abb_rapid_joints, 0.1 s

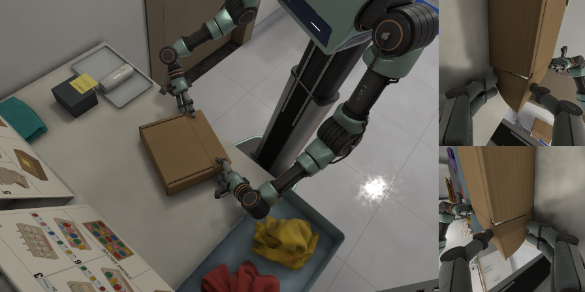R joints 0 10 63 70 -78 65, 368 -132 48, 2 83 -55, -1 -55 -83, 54, tips 0 -39 146, 12 32 146, -12 31 146. L joints 3 10 59 68 -81 63, 374 129 49, -2 -84 -55, -2 -55 84, 53, tips 0 38 146, 12 -32 147, -12 -32 147. Torso joints 912. Base. Camera 738 513 1080, -34 -39 -86, -87 48 12
T_ROB_R: MoveAbsJ [-0.4,10.5,62.9,70.0,-78.4,64.8], vmax, fine, tool0;
T_ROB_R: g_MoveTo 54.1;
T_ROB_R: Set_thumb [0.0,-39.4,145.8];
T_ROB_R: Set_index [11.5,32.0,146.3];
T_ROB_R: Set_middle [-11.5,31.5,146.5];
T_ROB_L: MoveAbsJ [3.0,9.9,59.1,68.3,-81.0,63.0], vmax, fine, tool0;
T_ROB_L: g_MoveTo 53.1;
T_ROB_L: Set_thumb [0.0,38.2,145.7];
T_ROB_L: Set_index [11.5,-31.8,146.6];
T_ROB_L: Set_middle [-11.5,-32.1,146.6];
Set_torso [912.2];
Set_base [0.0,0.0,0.0];

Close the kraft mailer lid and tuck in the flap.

T_ROB_R: MoveAbsJ [-0.1,10.2,62.5,69.0,-78.2,65.2], vmax, fine, tool0;
T_ROB_R: g_MoveTo 39.1;
T_ROB_R: Set_thumb [0.0,-25.9,144.7];
T_ROB_R: Set_index [11.5,32.2,146.3];
T_ROB_R: Set_middle [-11.5,31.9,146.5];
T_ROB_L: MoveAbsJ [3.3,9.8,58.6,67.6,-80.5,63.3], vmax, fine, tool0;
T_ROB_L: g_MoveTo 37.1;
T_ROB_L: Set_thumb [0.0,22.6,143.8];
T_ROB_L: Set_index [11.5,-32.2,146.7];
T_ROB_L: Set_middle [-11.5,-32.7,146.8];
Set_torso [911.4];
Set_base [0.0,-0.1,0.0];
